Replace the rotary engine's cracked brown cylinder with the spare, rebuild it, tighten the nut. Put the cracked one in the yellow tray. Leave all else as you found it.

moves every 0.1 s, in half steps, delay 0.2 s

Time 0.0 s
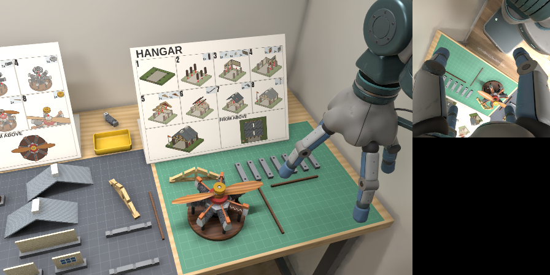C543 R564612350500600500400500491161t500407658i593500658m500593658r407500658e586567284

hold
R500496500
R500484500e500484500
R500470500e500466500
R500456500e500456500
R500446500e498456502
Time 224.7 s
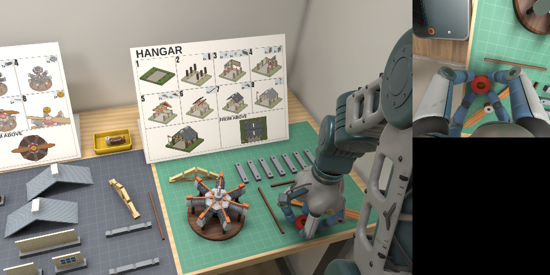C543 R567669360500600500531500595043t500469657i530500658m500532657r470500658e560546317

Rt500501500i499500499m500495500r500500499
Rt500502499i496500498m500498499r504500498
Rt500505498i491500497m500494498r509500497
R500500500i491500497
Rr508500497
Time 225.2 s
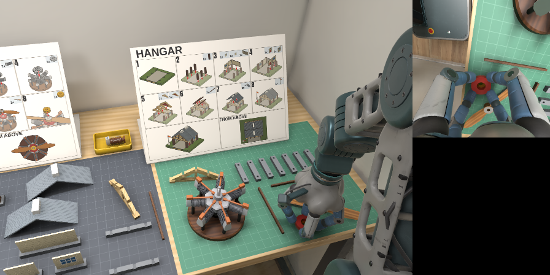C543 R566669360500600500531500595037t500472658i527500658m500528658r472500658e560546317

R498494500
R496484501
R484472501
R465462506
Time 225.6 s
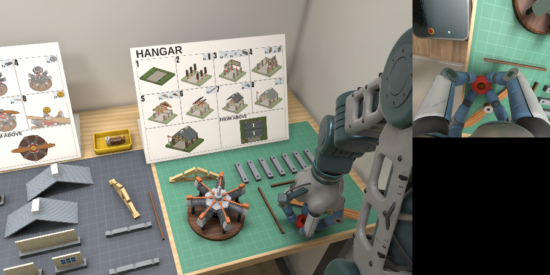C543 R566668360500600500531500595036t500473657i527500658m500528658r473500658e560546317

R443452510
R425444511500498500500
R409440513
R399438515500498500500e463490476
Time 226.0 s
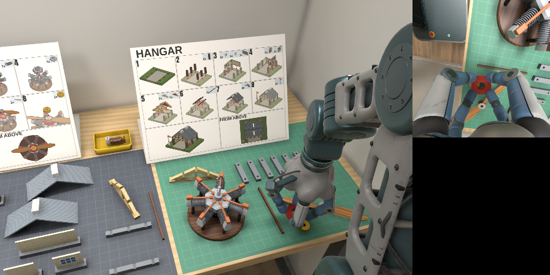C543 R557659362500600500531500595036t500473657i527500658m500528658r473500658e555543312

R395440518500498500500
R393444516
R389456517498496500500
R391472516
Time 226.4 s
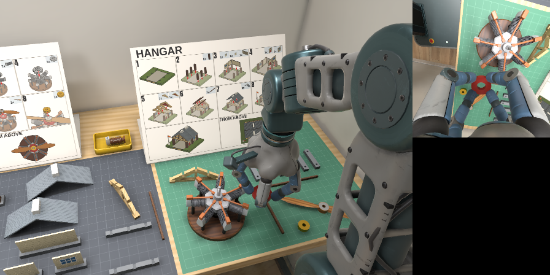C543 R539648364500600501530499596036t500473657i527500658m500528658r473500658e547540306

R419502514500498502500
R459540507
R490554502
R502544500
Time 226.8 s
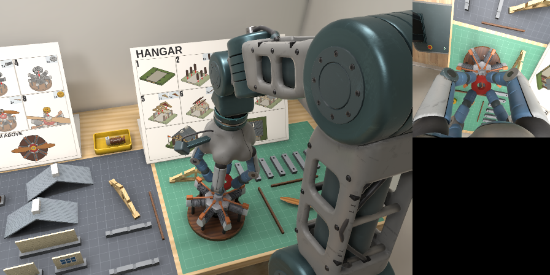C543 R517642367500600500528500596036t500473657i527500658m500528658r473500658e538540309

R502526498
hold
hold
hold
